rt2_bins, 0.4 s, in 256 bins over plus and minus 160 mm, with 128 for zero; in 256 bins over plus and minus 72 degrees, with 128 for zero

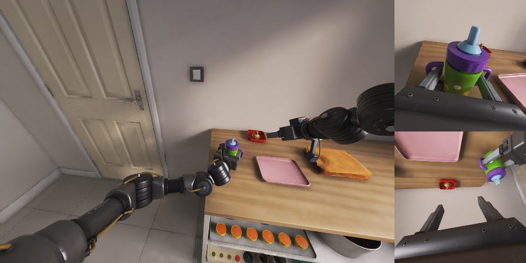R 619 -267 220, 74 20 -64, -31 95 -6, 80. L 681 -98 45, 91 -32 -24, -33 -94 0, 79. Base. Camera 138 11 525, 83 11 -55, 13 -99 0

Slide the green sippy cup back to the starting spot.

0 128 128 128 128 128 128 70 123 130 130 128 128 128 72 128 128 128
